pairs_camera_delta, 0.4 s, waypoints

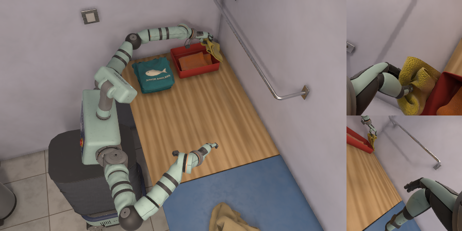R 151 171 1373, 26 35 90, 70 -71 8, 81, tips 12 -10 103, 18 89 104, 3 89 106. L 213 -450 1885, 44 30 85, -89 30 35, 10, tips 16 -31 104, 18 -53 105, 4 -54 105. Base. Camera 2265, 0 -57 -82

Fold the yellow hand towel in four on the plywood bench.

R: position x=+0 y=+0 z=+0 rotation rx=+0.1 ry=+0.0 rz=+0.0 thumb thumb_x=+0 thumb_y=+1 thumb_z=+1 index index_x=+0 index_y=-1 index_z=+0 middle middle_x=+0 middle_y=+0 middle_z=+0 | L: position x=-23 y=+12 z=+6 rotation rx=-2.1 ry=-4.3 rz=+2.4 grip=-10 thumb thumb_x=+0 thumb_y=-22 thumb_z=-10 index index_x=-1 index_y=+14 index_z=-5 middle middle_x=+0 middle_y=+8 middle_z=-3 | base forward=+0 left=+0 turn_left=+0.0
